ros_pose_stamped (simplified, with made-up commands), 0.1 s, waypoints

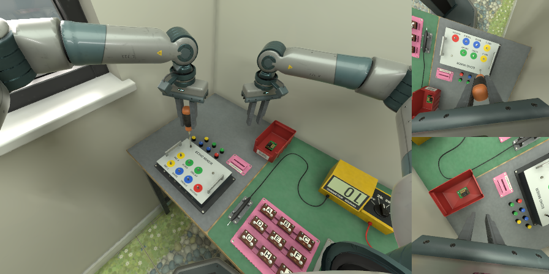R 604 -312 123, 0 0 -100, 1 100 0, 30. L 587 -52 182, 0 0 -100, 50 86 0, 29. Base. Head -12 49. Camera 131 -18 629, 64 -14 -75, -21 -98 0
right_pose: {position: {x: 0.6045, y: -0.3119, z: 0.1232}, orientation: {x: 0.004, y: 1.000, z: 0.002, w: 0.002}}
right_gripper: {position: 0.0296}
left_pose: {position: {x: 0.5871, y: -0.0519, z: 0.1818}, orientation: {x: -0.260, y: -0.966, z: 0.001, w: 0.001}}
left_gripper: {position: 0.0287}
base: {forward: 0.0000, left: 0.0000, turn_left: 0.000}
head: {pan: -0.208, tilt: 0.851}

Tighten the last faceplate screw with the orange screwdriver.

right_pose: {position: {x: 0.6053, y: -0.3124, z: 0.1226}, orientation: {x: 0.011, y: 1.000, z: 0.003, w: 0.003}}
left_pose: {position: {x: 0.5873, y: -0.0518, z: 0.1759}, orientation: {x: -0.309, y: -0.951, z: 0.004, w: 0.001}}
left_gripper: {position: 0.0000}
base: {forward: 0.0004, left: -0.0001, turn_left: 0.000}
head: {pan: -0.206, tilt: 0.851}
